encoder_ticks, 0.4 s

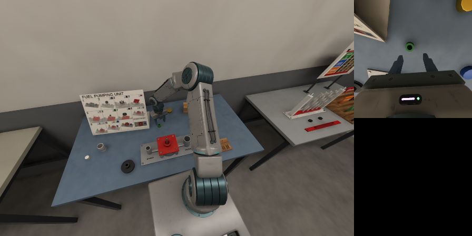R joints 15 49 34 100 -38 43 23, 580 81 67, 0 0 -100, 26 -97 0, 54. Torso joints 600. Base. Camera -1 127 759, 63 -19 -75, -29 -96 0
2222,2603,2430,3187,1620,2538,2309,54,600,0,0,2048

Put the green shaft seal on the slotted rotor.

2185,2634,2419,3164,1607,2530,2317,54,600,0,0,2048
